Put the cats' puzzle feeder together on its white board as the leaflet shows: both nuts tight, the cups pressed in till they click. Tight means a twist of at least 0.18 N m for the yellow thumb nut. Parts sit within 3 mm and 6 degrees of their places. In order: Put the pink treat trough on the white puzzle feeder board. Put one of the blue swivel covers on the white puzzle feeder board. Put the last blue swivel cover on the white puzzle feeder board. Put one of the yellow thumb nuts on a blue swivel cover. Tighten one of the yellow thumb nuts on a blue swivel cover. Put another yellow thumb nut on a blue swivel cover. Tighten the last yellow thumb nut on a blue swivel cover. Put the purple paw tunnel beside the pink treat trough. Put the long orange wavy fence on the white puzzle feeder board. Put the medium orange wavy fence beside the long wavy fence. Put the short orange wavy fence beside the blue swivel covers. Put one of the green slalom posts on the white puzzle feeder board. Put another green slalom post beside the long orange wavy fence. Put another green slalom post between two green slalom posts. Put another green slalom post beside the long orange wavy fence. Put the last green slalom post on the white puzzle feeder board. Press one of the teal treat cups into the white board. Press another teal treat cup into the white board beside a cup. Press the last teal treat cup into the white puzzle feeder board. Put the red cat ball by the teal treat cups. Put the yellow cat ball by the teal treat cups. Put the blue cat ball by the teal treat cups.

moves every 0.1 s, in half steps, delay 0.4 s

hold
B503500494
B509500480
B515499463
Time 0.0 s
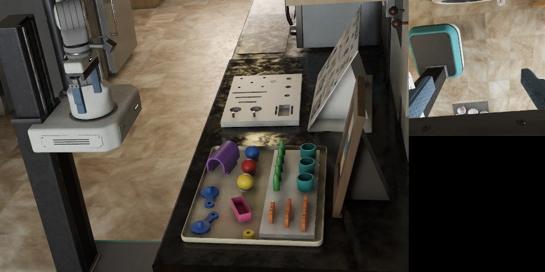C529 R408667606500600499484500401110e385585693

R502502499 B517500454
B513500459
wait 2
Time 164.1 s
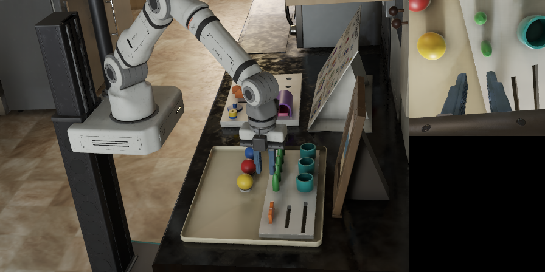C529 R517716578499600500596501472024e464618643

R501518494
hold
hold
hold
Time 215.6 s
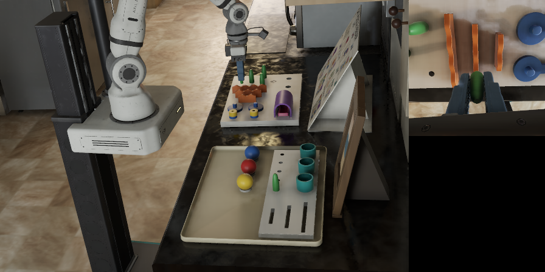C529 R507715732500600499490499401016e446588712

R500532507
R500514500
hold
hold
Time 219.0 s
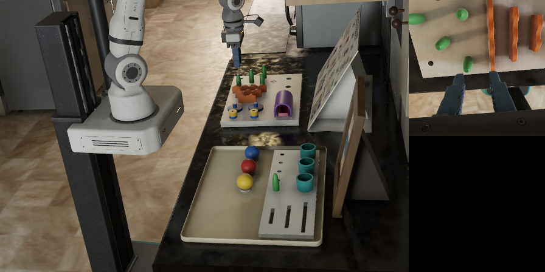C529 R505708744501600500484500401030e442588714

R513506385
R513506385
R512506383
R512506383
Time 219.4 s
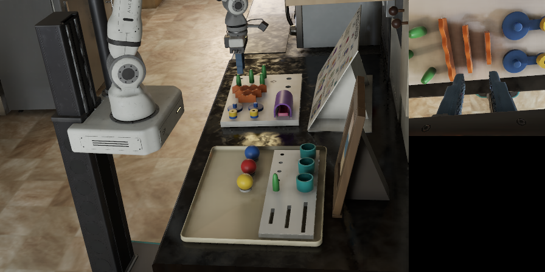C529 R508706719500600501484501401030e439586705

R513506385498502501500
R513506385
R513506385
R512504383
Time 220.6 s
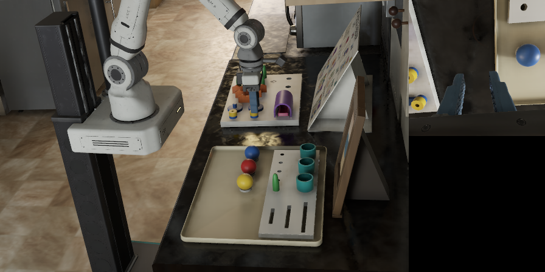C529 R515708653500600501483501401030e451591684

R513506385
R513506385
R512508386
R512510386
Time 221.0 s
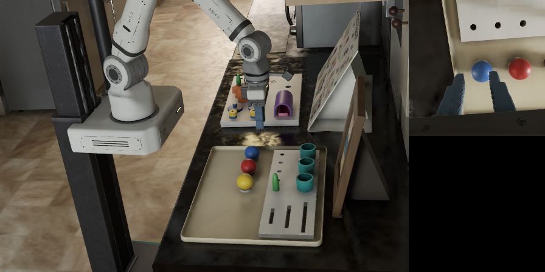C529 R518709629500600500483500402030e456596673

R512516393
R512524406
R507530437
R504530469
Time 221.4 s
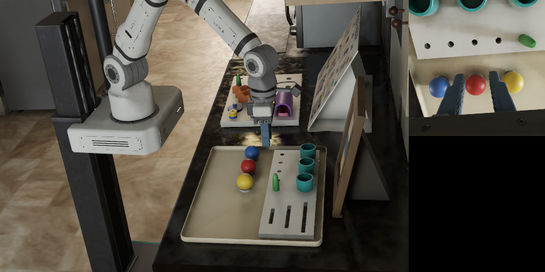C529 R520711603500600500483500402030e463607657

R501520492
hold
hold
hold
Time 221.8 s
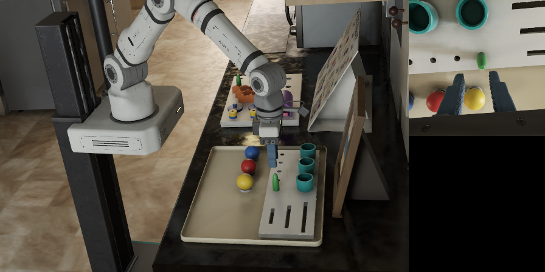C529 R522716587500600500483500402030e466616647

R501510502
R501520502
R501534502501502502500
R501542502
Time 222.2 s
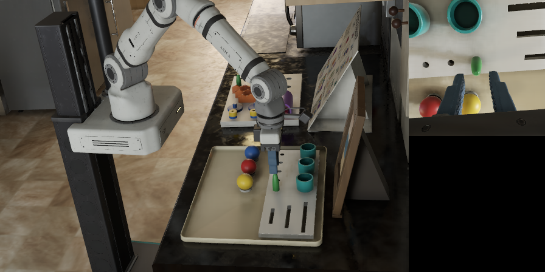C529 R522717586500600500483500402030e466616647

R500548500500500500500
R498548501
R498538501
R500528500
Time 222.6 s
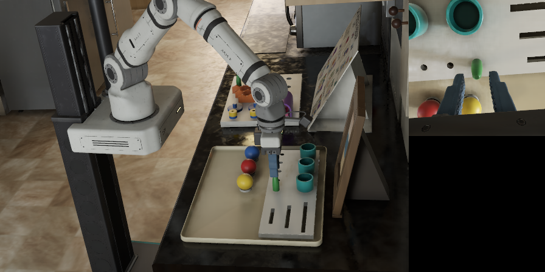C529 R522721586500600500482500402030e468617646

R500516500
hold
hold
hold
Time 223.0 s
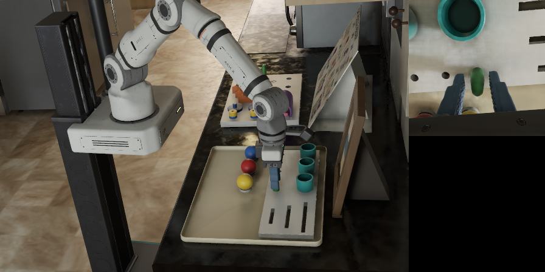C529 R522730586500600500482500402030e470621644

hold
R500498500500500500470
hold
hold
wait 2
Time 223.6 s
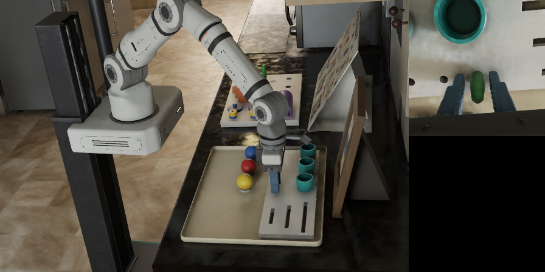C529 R522732586500600500482500402030e470622643

hold
hold
R497500500
R497494500
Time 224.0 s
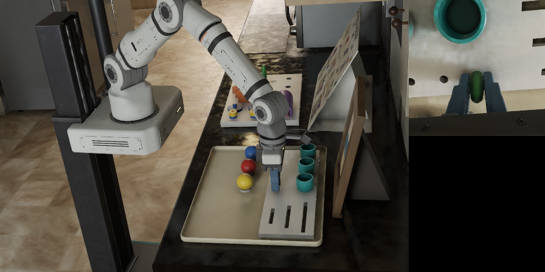C529 R523732586500600500482500402016e470622643

R498482501
R499460506
R499434516
R497424540
R495430569
R491448594
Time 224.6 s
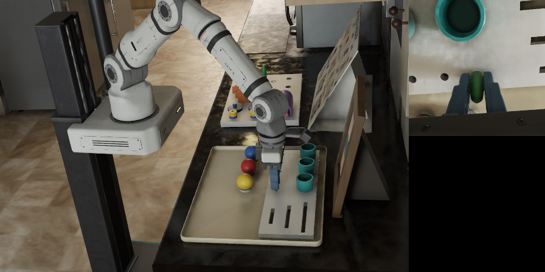C529 R522729587500600500482500402016e469620645

R490466610
R490482616
R489492618
R491496617
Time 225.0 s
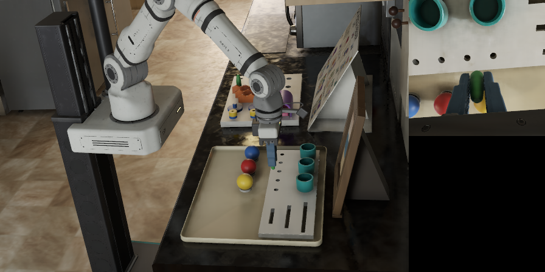C529 R521715599500600499482499402016e464609655

R490496616
R490496616
R490496616
R491496617
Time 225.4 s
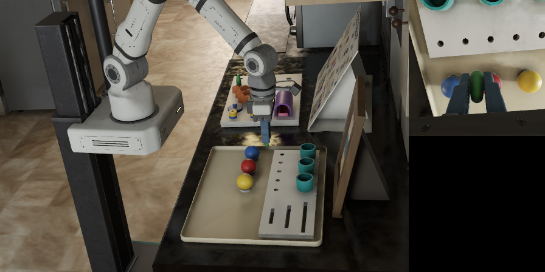C529 R519713623500600499482499402016e460599669

R491496617
R491496617
R490496616502498499500
R491496617
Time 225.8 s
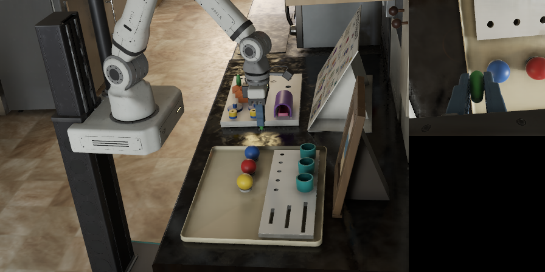C529 R518712643500600499482499402016e456595678

R491496617
R491496617501500502500
R491498617
R491498617
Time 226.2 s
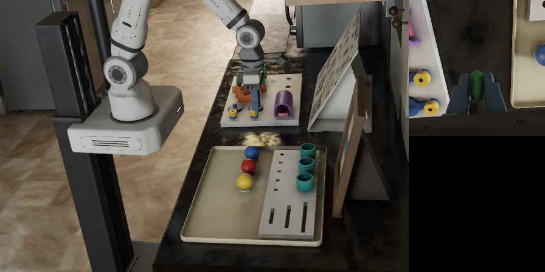C529 R516712667500600499483499401016e451591689

R491496617
R491496617502498499500
R491496617
R492498616
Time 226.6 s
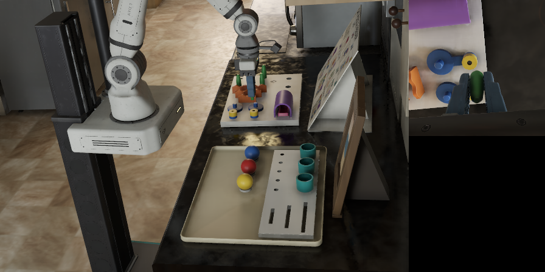C529 R513711694500600499483499401016e447588699

R494496618
R494498618
R492496619
R492498619
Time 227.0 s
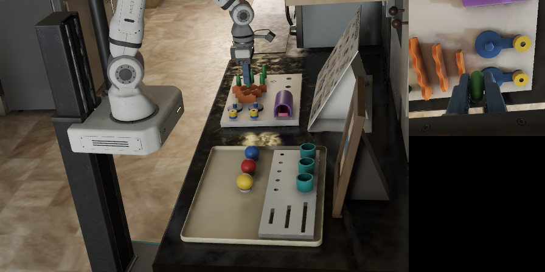C529 R511710717501600499484499401016e445588707

R492500619
R494508618
R494522615
R495542599
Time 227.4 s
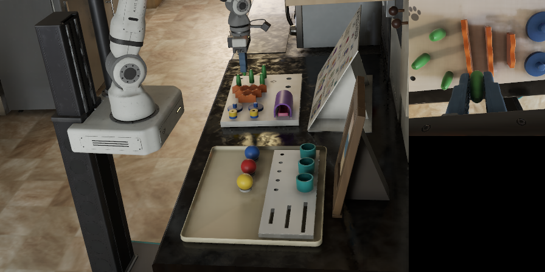C529 R510710738501600499484499401016e446588712

R495564576
R499568548
R500556523
R502532506
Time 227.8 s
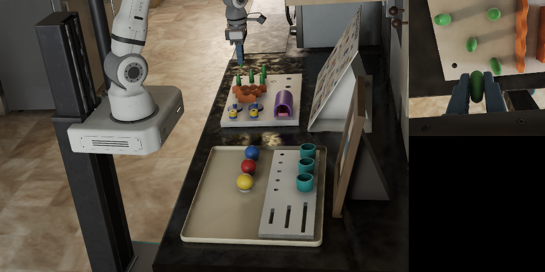C529 R507714763500600499484499401016e451592725

R500514500
hold
hold
hold
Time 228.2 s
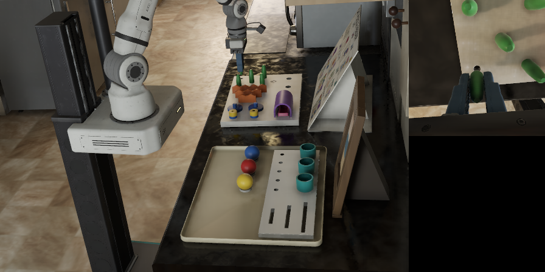C529 R507725770500600500484500401016e457597733

R500502500
R500506500
R500510500
R499512498498498501500
R499512498
R500512500500500500500
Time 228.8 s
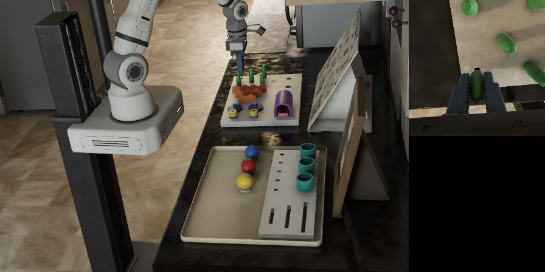C529 R507726770500600500484500401016e458598733

R500512500
R500512500
R500512500
R500510500
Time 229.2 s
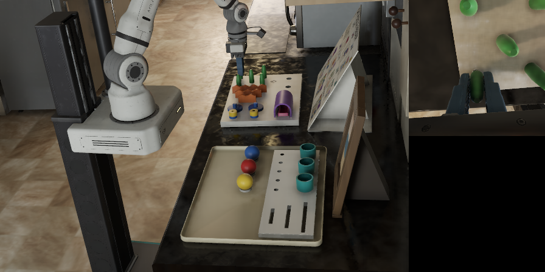C529 R507728770500600499485499401016e459599734

R500506500
hold
hold
R500500500
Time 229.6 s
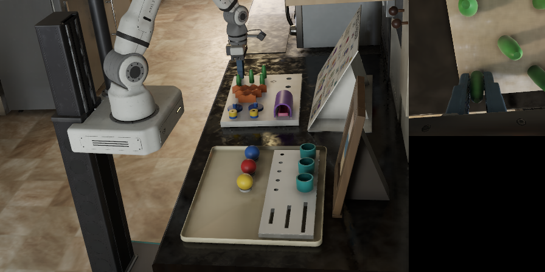C529 R507731770500600500484500401016e460600735

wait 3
R500500500500500500540
R500500500500500500540
R500500500500500500540
R500500500500500500540
R500500500500500500532
hold
hold
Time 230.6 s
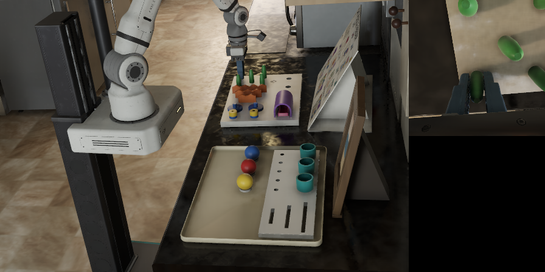C529 R507731770500600500484500401017e460600735

hold
R500496500
R500484500
R502466499
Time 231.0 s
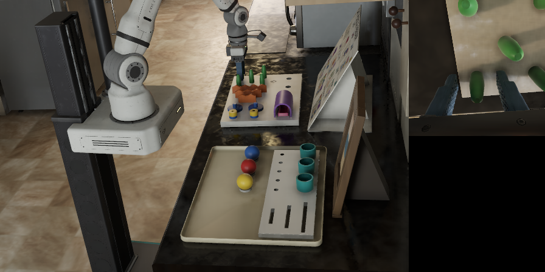C529 R507731770500600500484500401057e461600735

R502436496
R503414488
R511416462
R519434433
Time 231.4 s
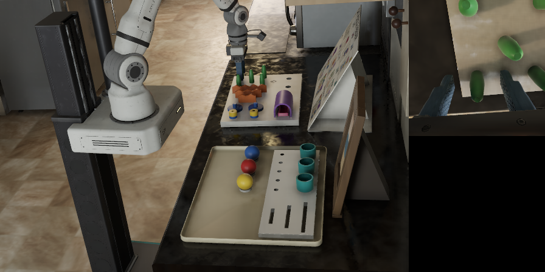C529 R507730770500600500484500401058e460599734

R527466407
R529488393
R530502387
R532504386
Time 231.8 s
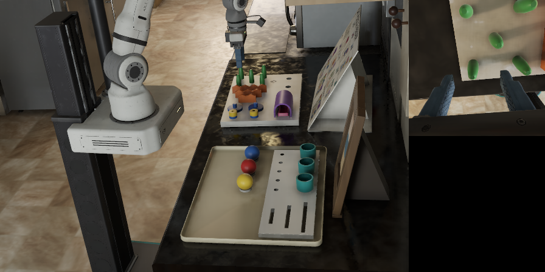C529 R509714765500600500484500401058e451592724

R533504385
R533504385
R533504385
R532506386499502498500
